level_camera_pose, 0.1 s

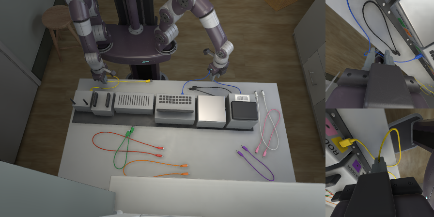R -353 1082 657, 0 100 -1, 21 0 98, 3. L 259 1024 645, 0 100 0, -84 0 -54, 28. Base. Camera 1139, -2 91 41, 100 2 0
R412771414500600499521500598003 L565756411500600500416500446028 B500500500

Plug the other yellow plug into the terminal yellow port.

R411770414500600500536500593000 L552757412500600500424500435028
